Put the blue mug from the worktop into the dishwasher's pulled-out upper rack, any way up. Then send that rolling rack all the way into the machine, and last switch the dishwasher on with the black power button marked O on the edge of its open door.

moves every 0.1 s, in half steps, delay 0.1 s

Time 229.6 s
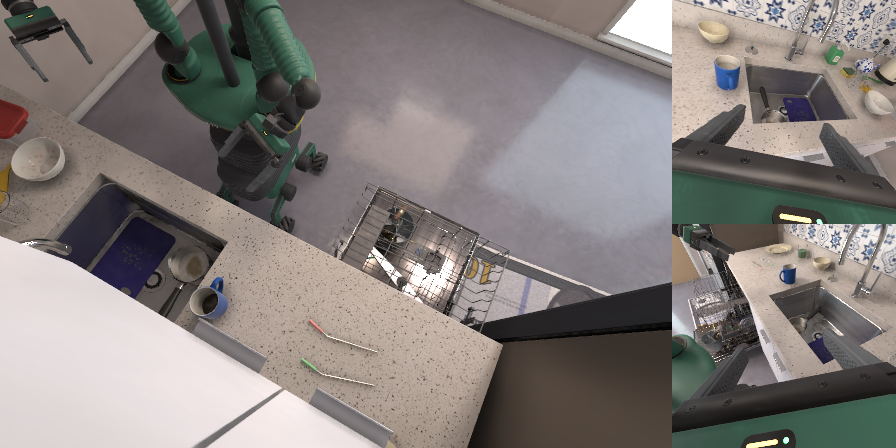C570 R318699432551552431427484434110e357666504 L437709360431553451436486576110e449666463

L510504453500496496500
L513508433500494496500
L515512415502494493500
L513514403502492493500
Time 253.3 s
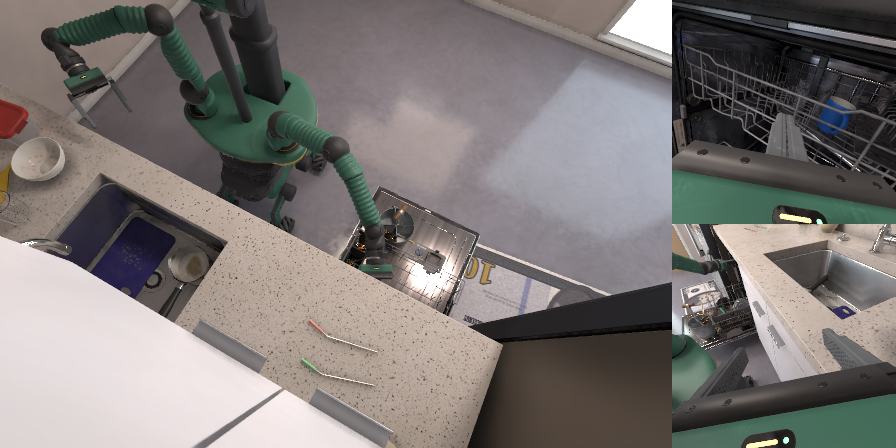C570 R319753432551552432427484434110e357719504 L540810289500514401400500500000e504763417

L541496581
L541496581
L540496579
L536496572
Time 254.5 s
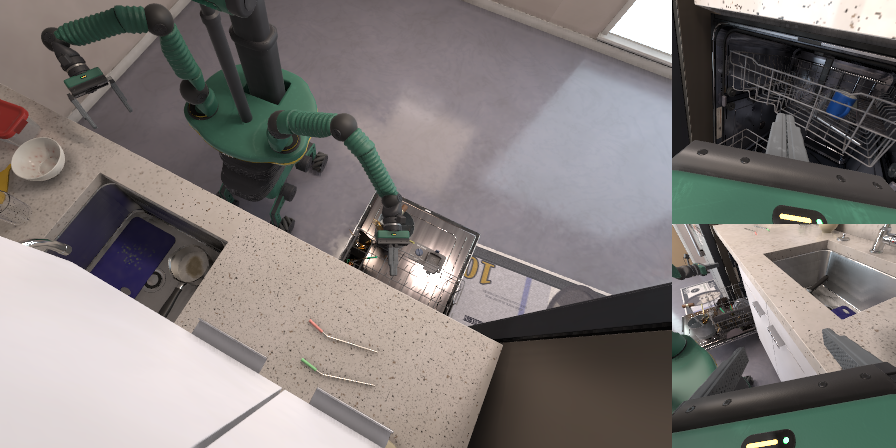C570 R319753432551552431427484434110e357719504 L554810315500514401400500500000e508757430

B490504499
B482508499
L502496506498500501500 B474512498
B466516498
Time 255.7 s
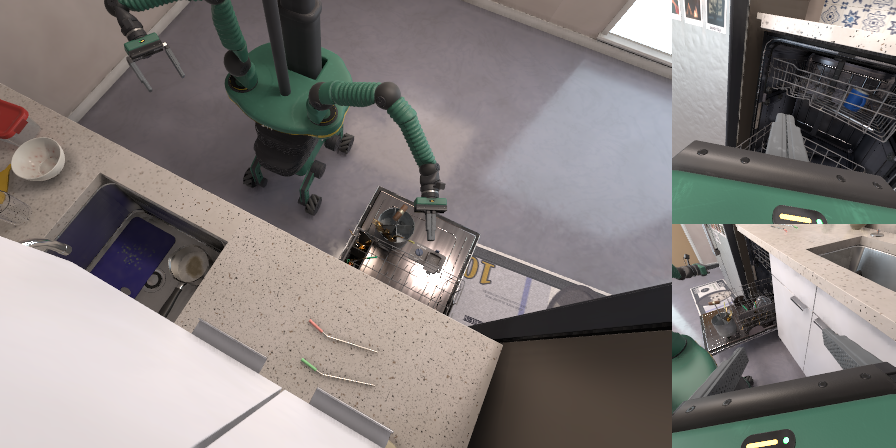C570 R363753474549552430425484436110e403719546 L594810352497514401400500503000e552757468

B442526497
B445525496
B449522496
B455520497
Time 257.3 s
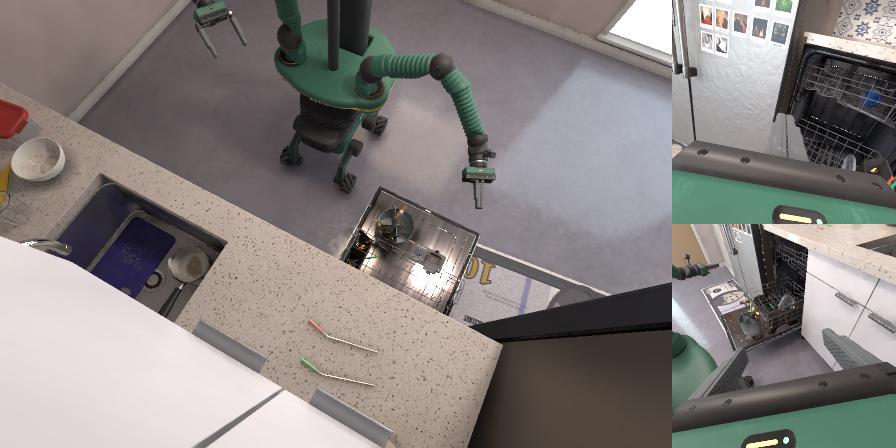C570 R413753508548552429424485437110e456719578 L642809380495514401400500505000e604757496

B469549496
B466552496
B465555496
B464556496
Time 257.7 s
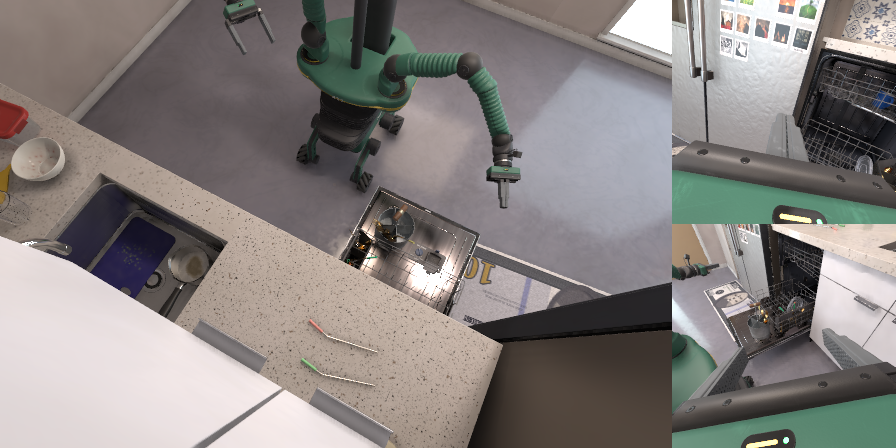C570 R440753512547552428423484438110e484719581 L667810381493514401400500507000e630757498

B464557495
B464556495
B466554496
B468550496
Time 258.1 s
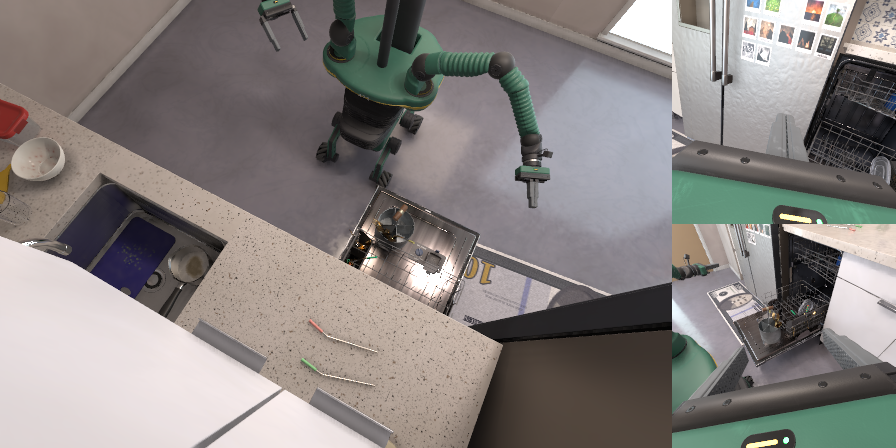C570 R470753516545552428422484440110e513719585 L694810381492514401400500508000e658757499

B470546496
B473542497
B477536498
B482529498
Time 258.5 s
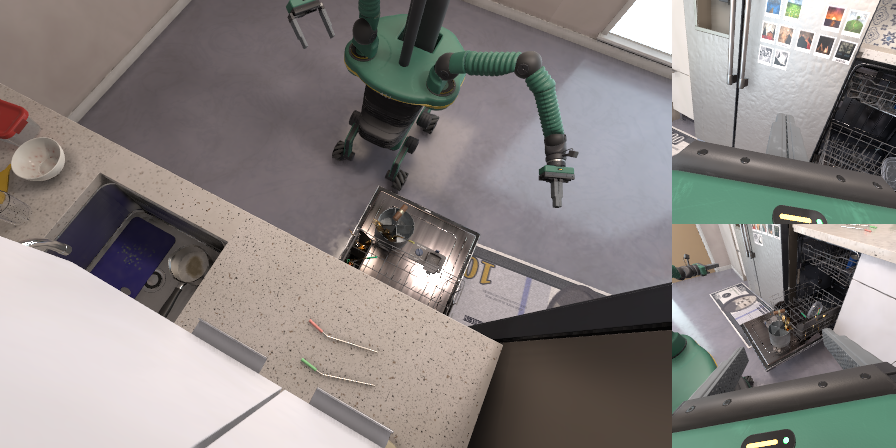C570 R489753518545552427421484440110e531719586 L713810382491514401400500509000e676757500

B486522498
B491514499
B496506499
hold
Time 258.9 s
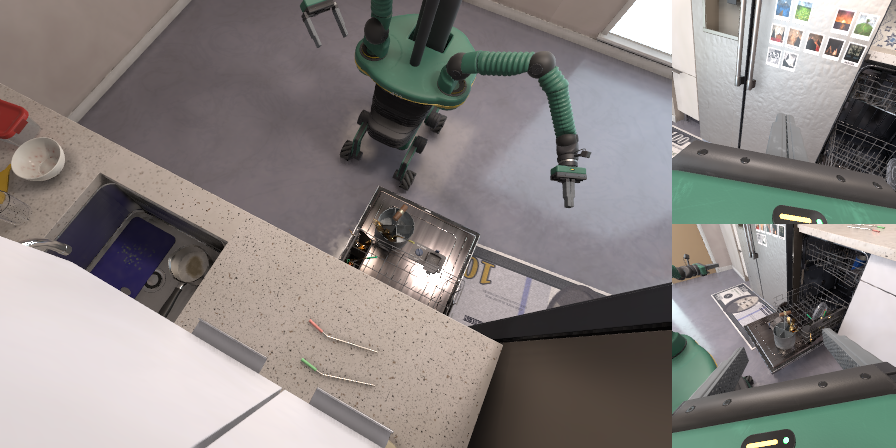C570 R499753519544552427421484441110e543719587 L722810382490514401400500510000e687756500

hold
hold
hold
hold
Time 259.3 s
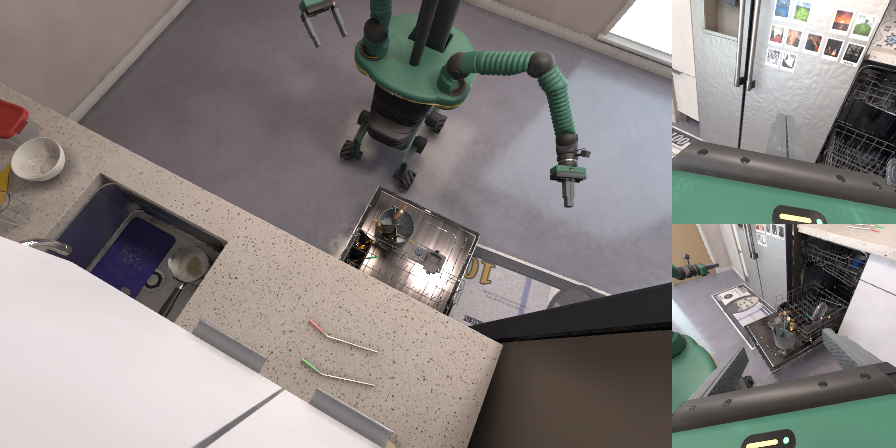C570 R498753519544552427421484441110e544719588 L722810382490514401400500510000e688757500

hold
hold
L493504505500502506500
L485516510499504515500
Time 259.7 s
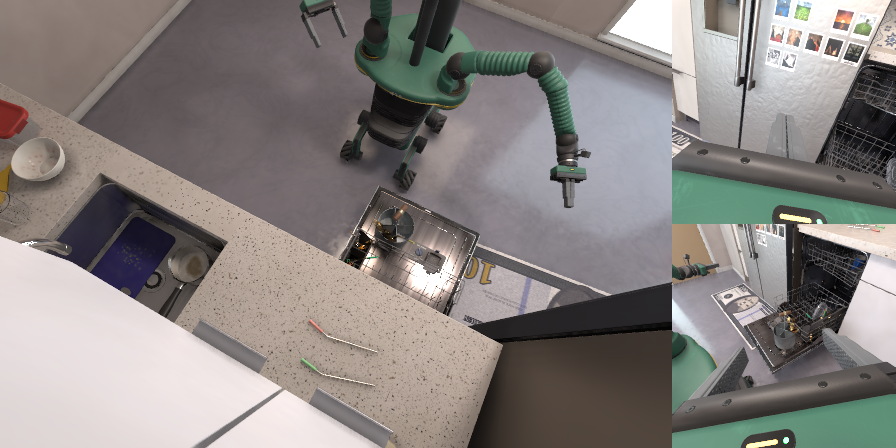C570 R499753519544552427421484441110e544719588 L721810382490514401401498510000e688757500

L472534517502506527500
L459548522502508540500
L450560527504508552500
L445568531506510562500
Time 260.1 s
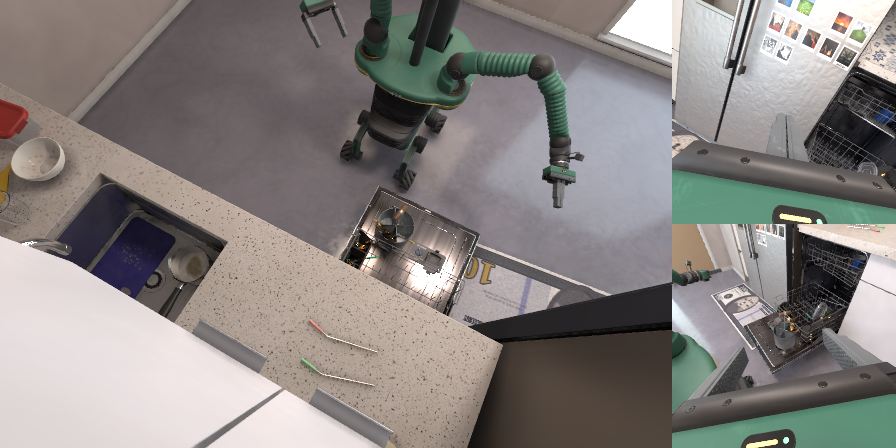C570 R499753519544552427421484441110e544719588 L715819385483512402404476514000e690760500

L444568534507510566500
L445568536509508565500
L445564536511508564500
L448564537514508565500
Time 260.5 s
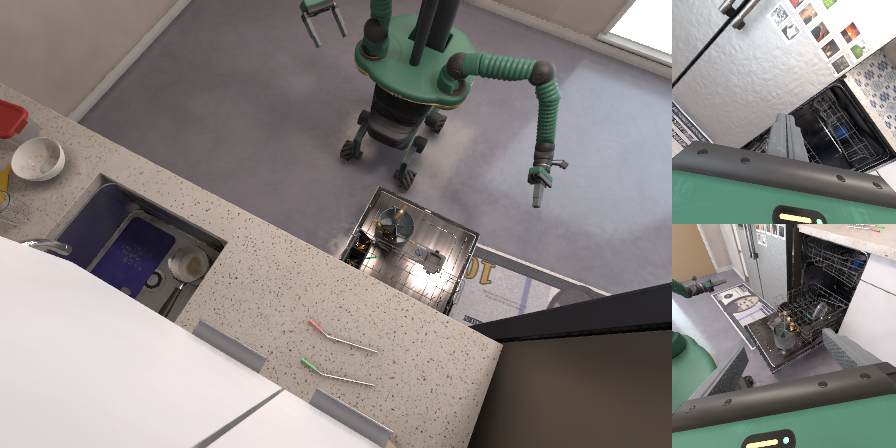C570 R499753519544552427421484441110e544719588 L702836393471507404431429516000e696771501

L448564539516506565500
L448562539515504563500
L449562540515502563500
L452562542518502564500
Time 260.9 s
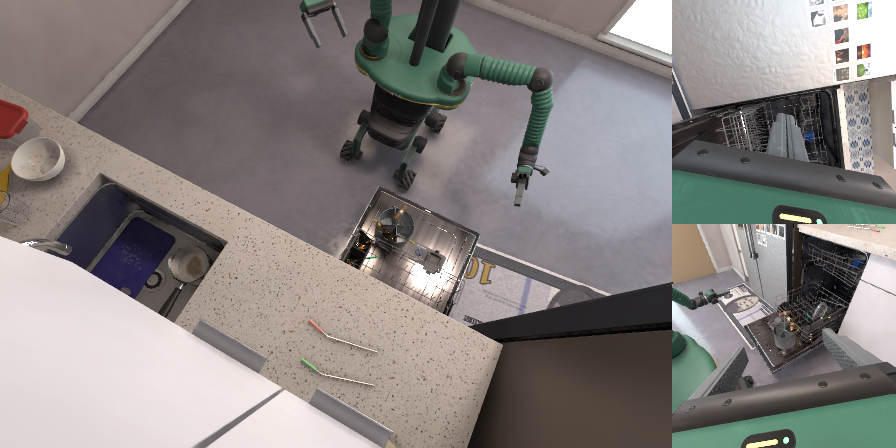C570 R499753519544552427421484441110e544719588 L691850401466502406472404507000e700781503

L450562542518502564500
L450560542518500564500
L450560544518500564500
L450560544518498564500
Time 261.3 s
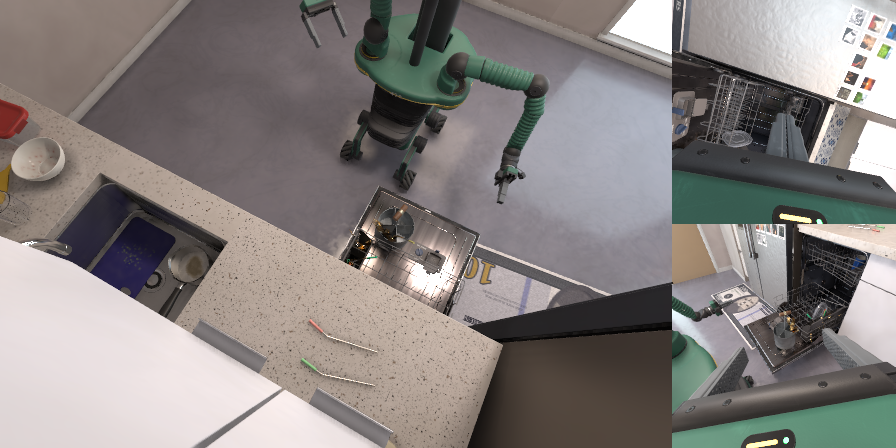C570 R499753519544552427421484441110e544719588 L681864410466499406520402494000e703793505

L451560546517498562500
L451560546515498563500
L452560548514498565500
L452560548514496565500
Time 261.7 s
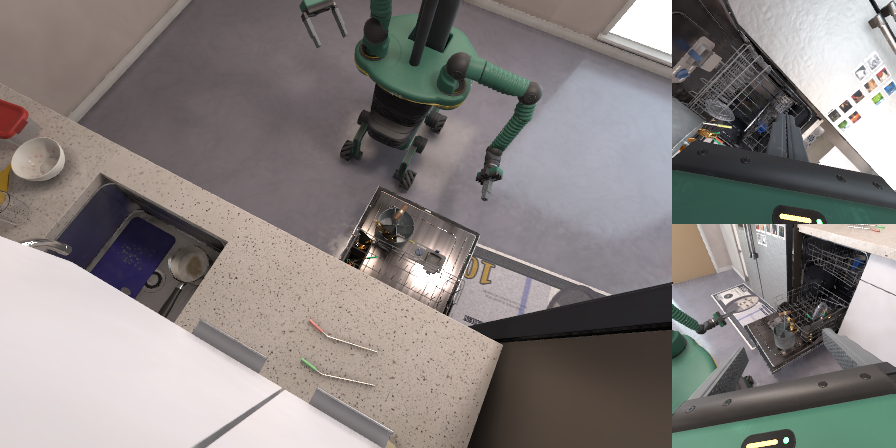C570 R499753519544552427421484441110e544719588 L671876419469495405558420485000e704804508

L452560548513496563500
L452558548512498562500
L457552544511498558500
L463544537510498550500e481560511
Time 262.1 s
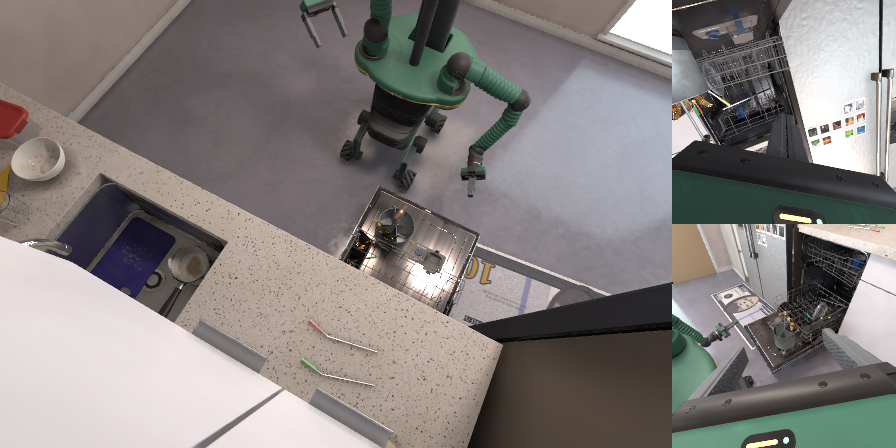C570 R499753519544552427421484441110e544719588 L661890430476490403590462481000e701825514

L472532528507498536500
L481518518504498522500
L491508510502500510500
hold
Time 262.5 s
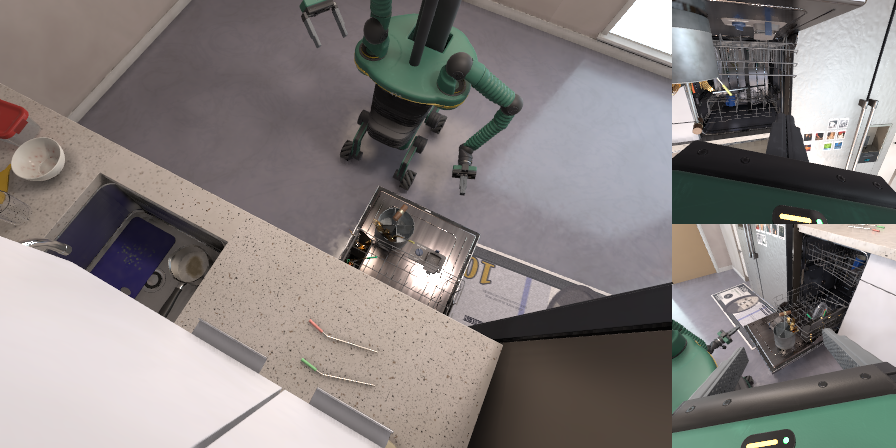C570 R499753519544552427421484441110e544720588 L656896434479490403596480481000e699831515

hold
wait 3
L503496501
hold
hold
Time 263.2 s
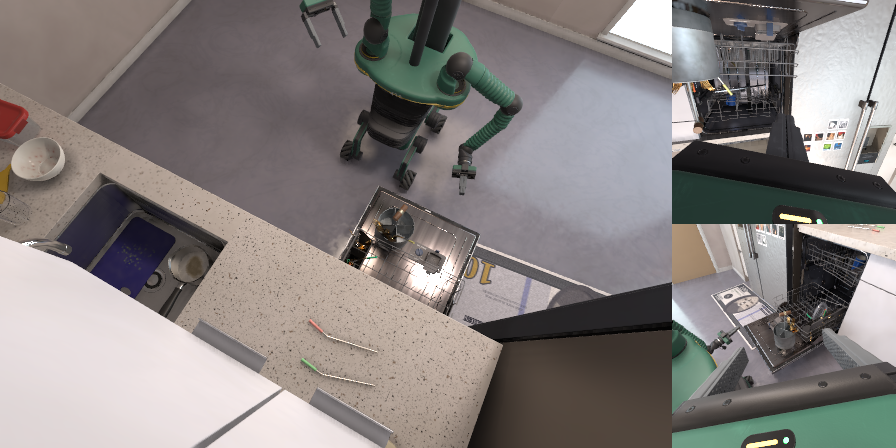C570 R499753519544552427421484441110e544720588 L657896434478490403596480481000e699831515

hold
R499500503 L498500501
R499506503e500508500 L498506501e499510498
R498516501e500518500 L500514500e499518498
R500524500e500528500 L500524500e500528500
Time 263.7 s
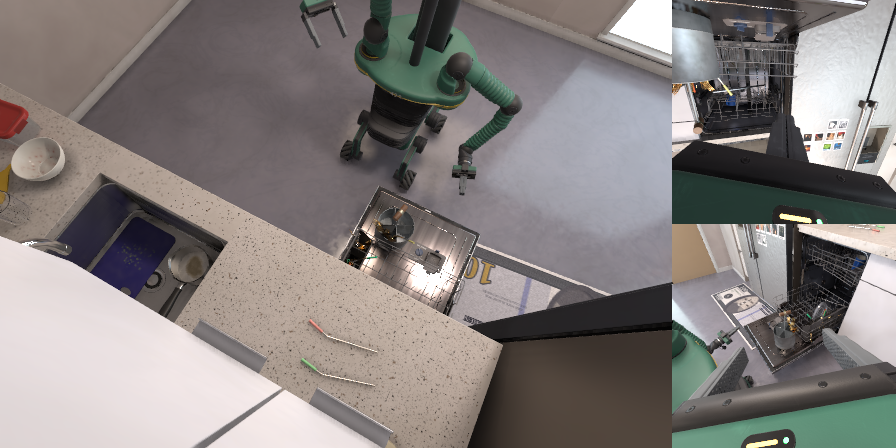C570 R499754519544552427421484441110e544720588 L657897434478490403596480481000e699832515

R501532502e500536500 L500532500e500536500
R499542503e500542500 L500540500e500544500
R498550501e500544500 L500546500e497550499
R498550501e500544500 L498548501e496550500
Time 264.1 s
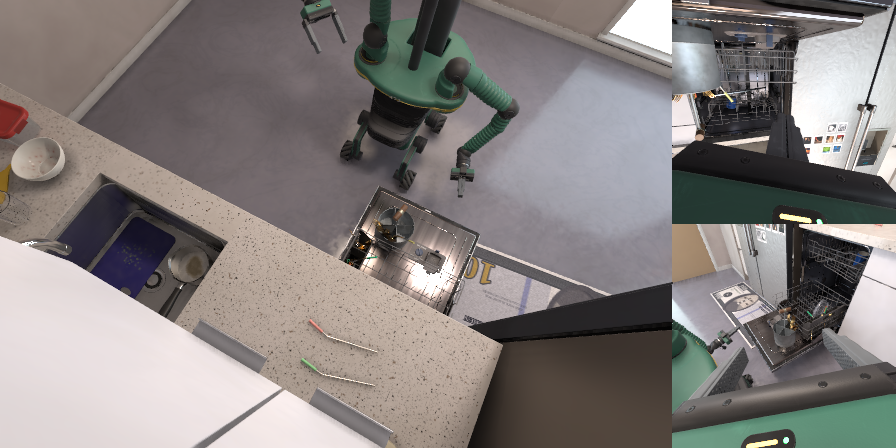C570 R499762519544552427421484441110e544730588 L657905434478490403596480481000e698842515

R499546503e500542500 L499546503e498548501
R499542503e500542500 L501540502e498544501
R499540503e500542500 L500538500e500542500
R498540501e500542500 L500540500e500542500
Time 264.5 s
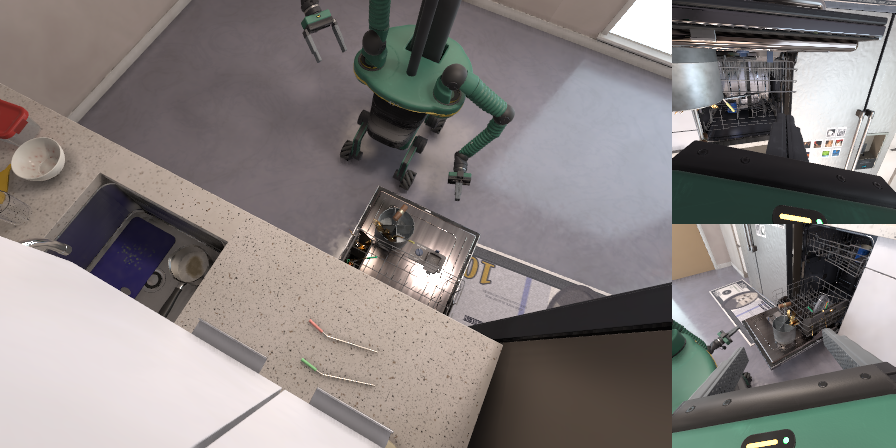C570 R499773519545552427421484441110e544739588 L657916434478489403596480481000e698852515

R500538500e500542500 L500538500e500542500
R501540502e500542500 L500538500e500542500
R499538503e500542500 L500538500e500542500
R499540503e500542500 L499540503e500542500
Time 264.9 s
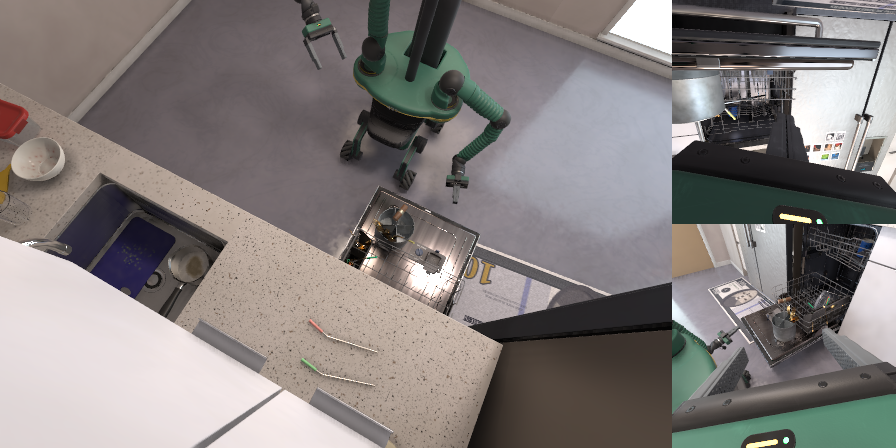C570 R499782519545552427421484441110e544748588 L657925434478490403596480481000e698861515

R498540501e500542500 L499538503e500542500
R498538501e500542500 L500536500e502540499
R499538503e500542500 L500538500e500542500
R501542502e500542500 L500540500e500544500
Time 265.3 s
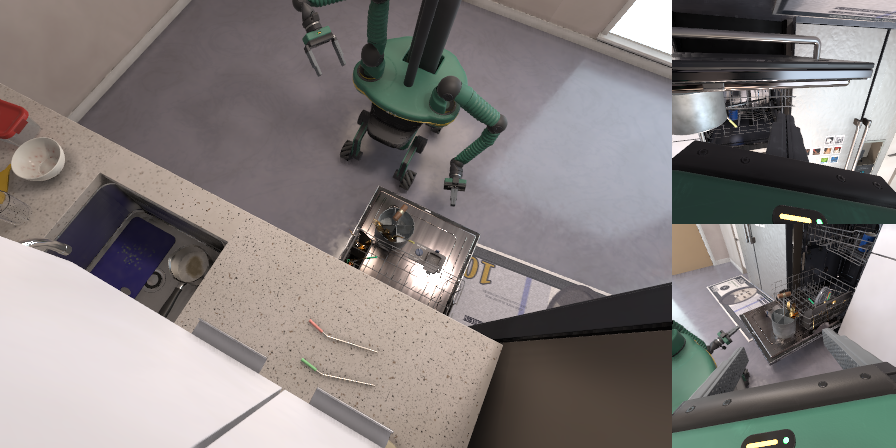C570 R498790519544552427421484441110e544757588 L657933434478490403596480481000e698870515

R501540502e500542500 L500538500e500542500
R498538501e500542500 L500536500e500540500
R498538501e500542500 L500538500e500540500
R500542500e500542500 L500540500e500544500
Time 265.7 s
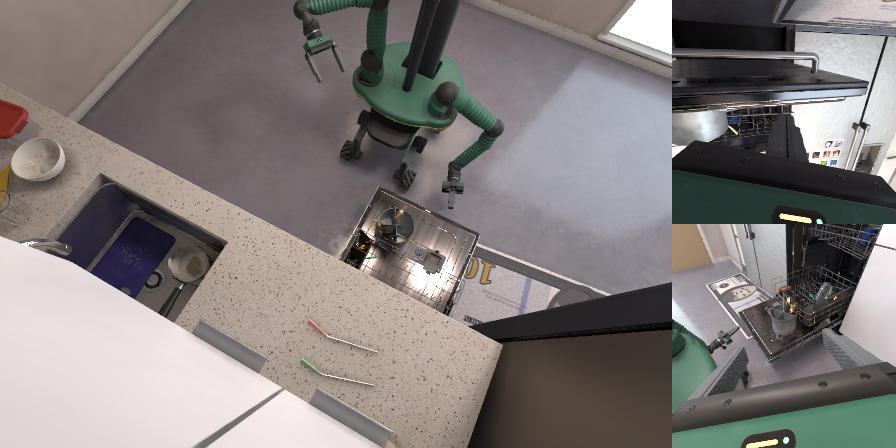C570 R499799519544552427421484441110e544766588 L657942434478490403596480481000e698879515

R501540502e500542500 L500538500e500542500
R499538503e500542500 L500536500e500540500
R499538503e500542500 L500538500e500542500
R498540501e500542500 L500540500e500542500
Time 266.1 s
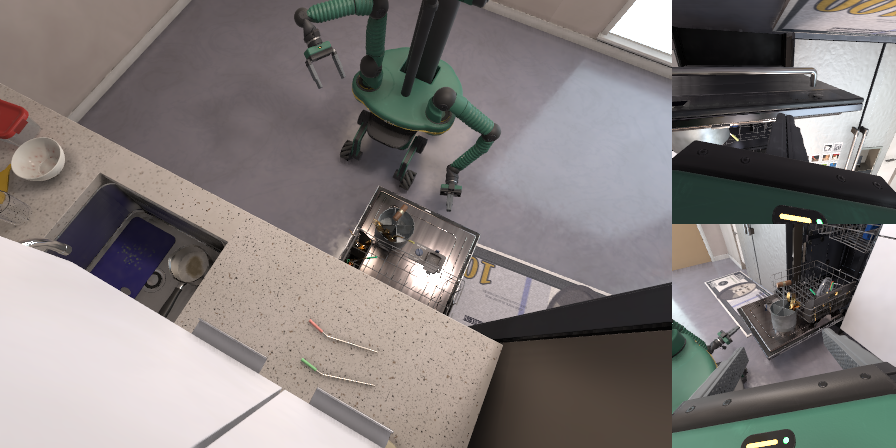C570 R499808519544552427421484441110e544775588 L657951434478490403596480481000e698888515

R500538500e500542500 L499538503e500542500
R500534500e500542500 L499532503e502536499
R499526503e500540500 L500524500e504530500
R499516503e500526500 L500514500e504520500
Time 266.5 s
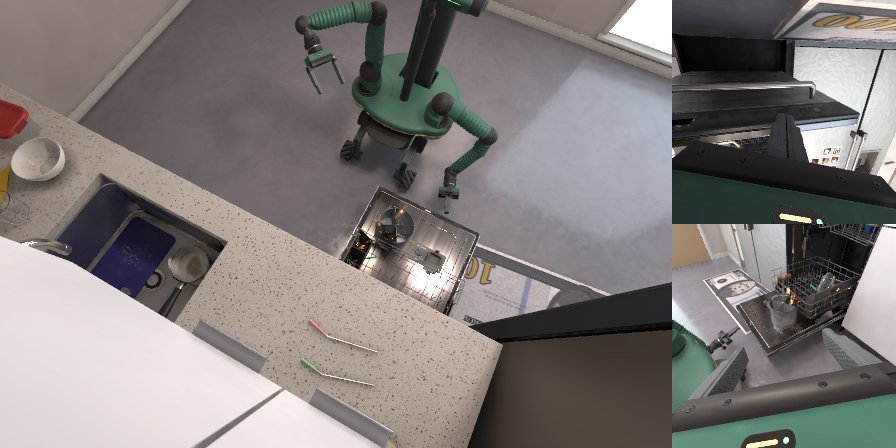C570 R499816519544552427421484441110e544781588 L657959434478490403596480481000e698894515

Re500512500 L500506500
L500500500
hold
hold
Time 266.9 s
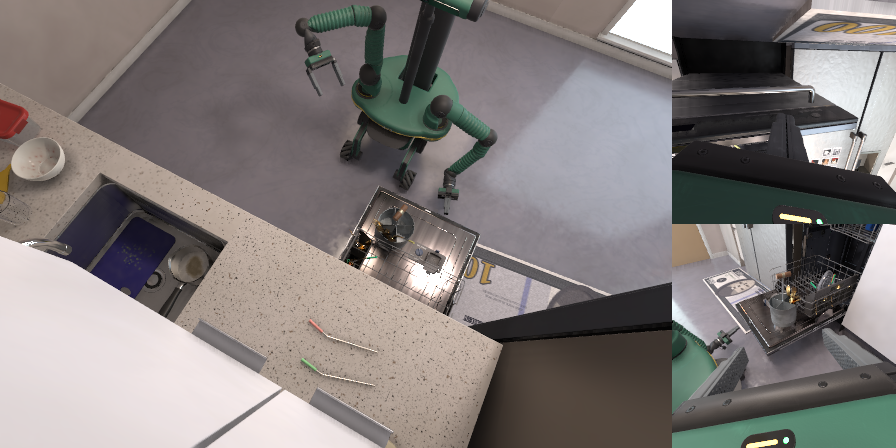C570 R499818519544552427421484441110e544785588 L657961434478490403596480481000e699896515

L505498490
L511496477
L518496457
L525494441
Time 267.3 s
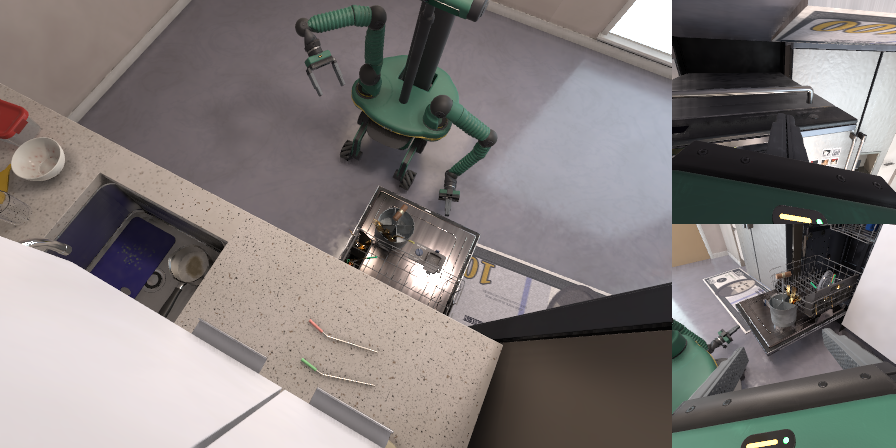C570 R499818519544552427421484441110e544785588 L658961431478489403596480481000e699896514

L530494431
L530492427
L530492427500498500500
L528490432
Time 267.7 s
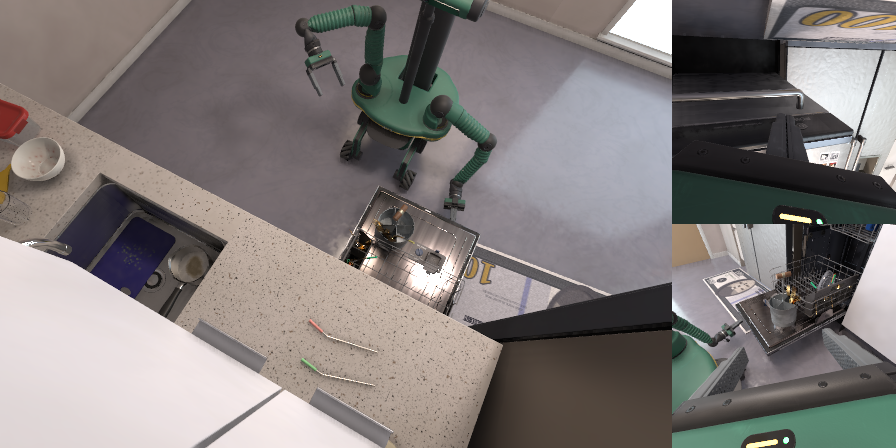C570 R499818519544552427421484441110e544785588 L664960416478489403596480481000e697895508

L518488440
L509482450
L503480467
R499500503 L497476482
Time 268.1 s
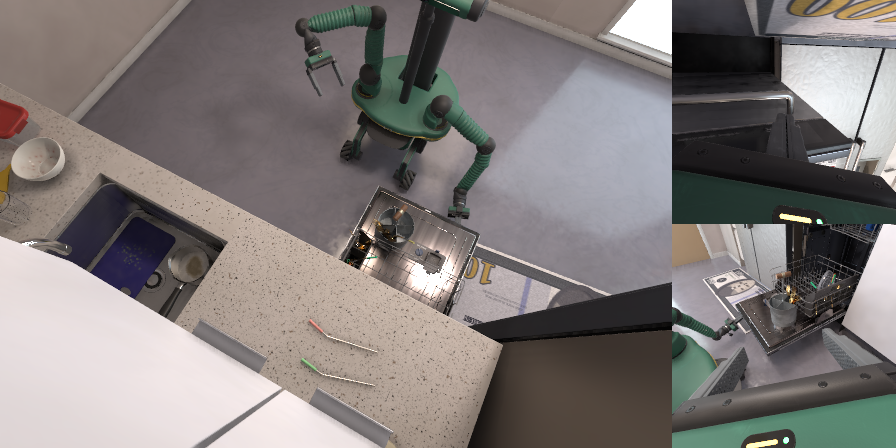C570 R499818519544552427421484441110e544785588 L667957403479489403596480481000e694894502

L496476491
L499476498
L501480502
L500486500
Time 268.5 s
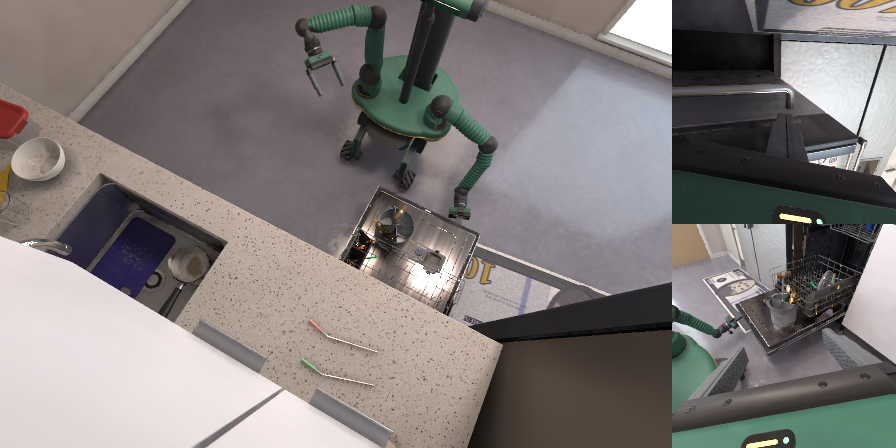C570 R499818519544552427421484441110e544785588 L667954402479490403596480481000e696891501

L500486500
hold
hold
L500494500
L500502500496500500508
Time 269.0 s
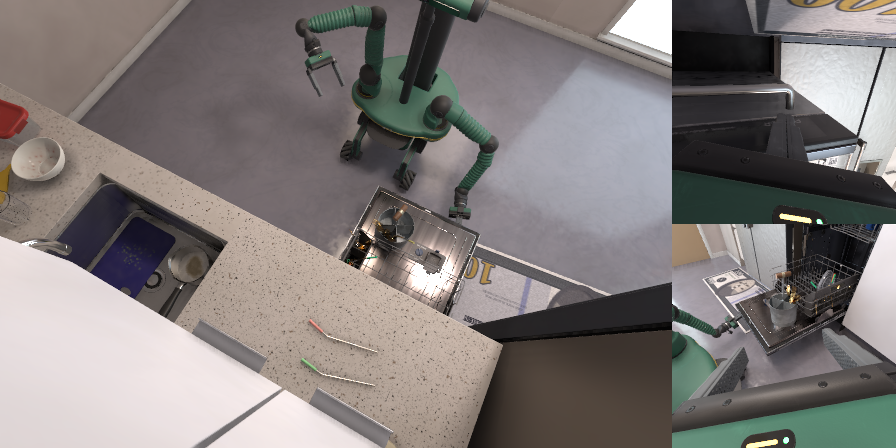C570 R499818519544552427421484441110e544785588 L667954402479491403596480481000e696890502

R499498503 L498518507
L496532517500500500526
L489528540
L485518561500500500532
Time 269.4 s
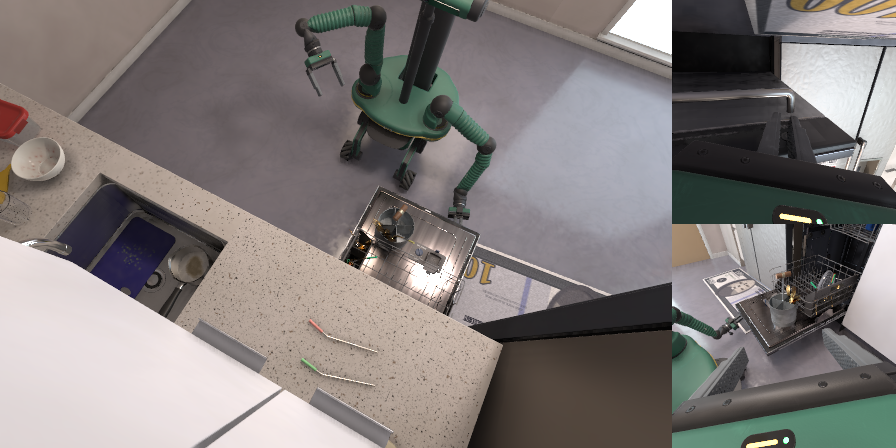C570 R499818519544552427421484441110e544785588 L666958404479489403596480481026e694895503

L479510576e511504530
L477506581500500500538e514502531
L477504586e513502536
L475504586498500501536
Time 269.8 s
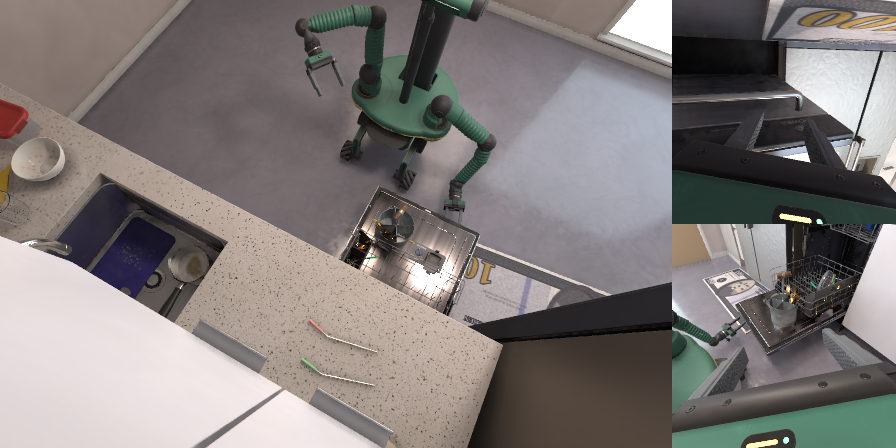C570 R499818519544552427421484441110e544785588 L662961421479490403596480481073e698896510

L476502584
L477502577500502500518
L484500559
L489500538
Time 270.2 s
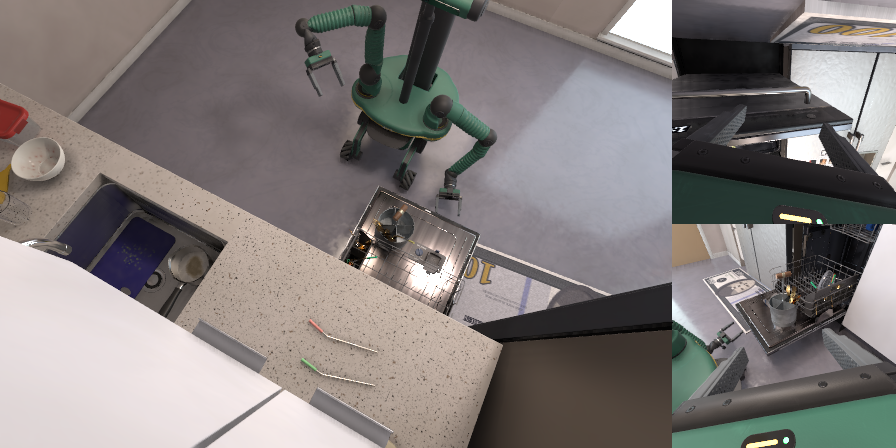C570 R499818519544552427421484441110e544785588 L658962436479490403596480481110e699897516

L494500519
hold
hold
hold
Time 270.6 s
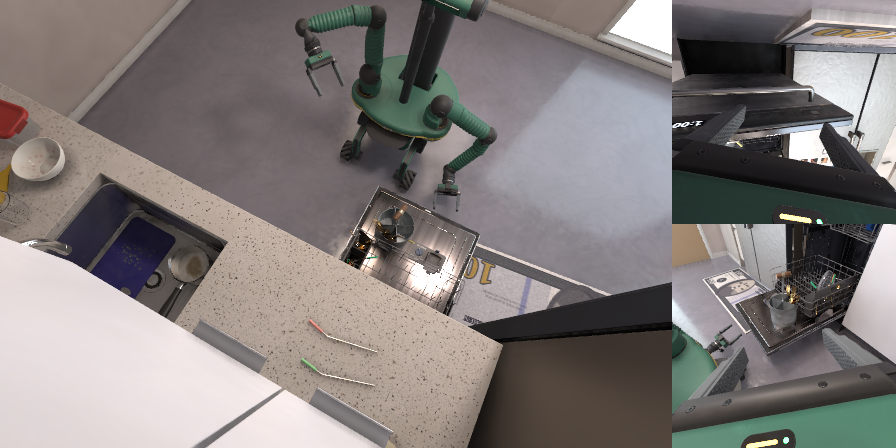C570 R499818519544552427421484441110e544785588 L657962441479490403596480481110e699897518

hold
hold
hold
hold
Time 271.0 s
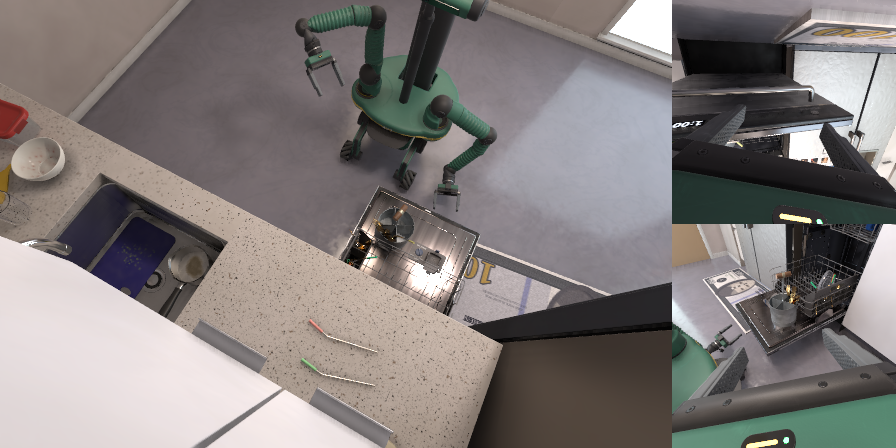C570 R499818519544552427421484441110e544785588 L657962441479490403596480481110e699897518

hold
hold
hold
hold
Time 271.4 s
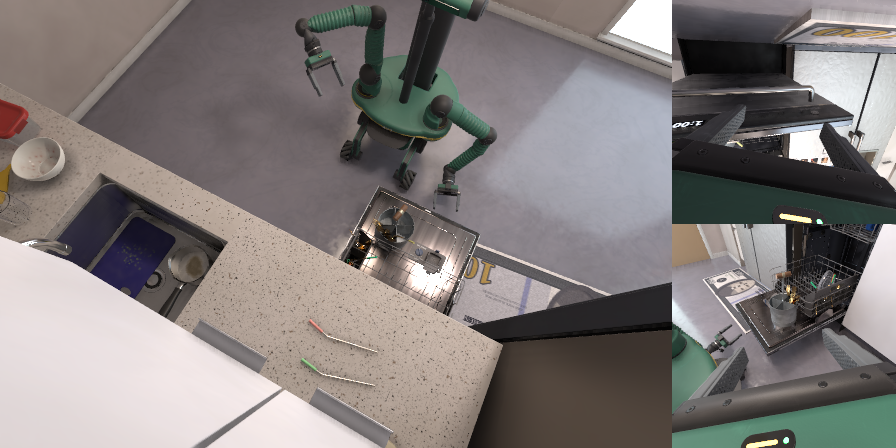C570 R499818519544552427421484441110e544785588 L657962441479490403596480481110e699897518

done
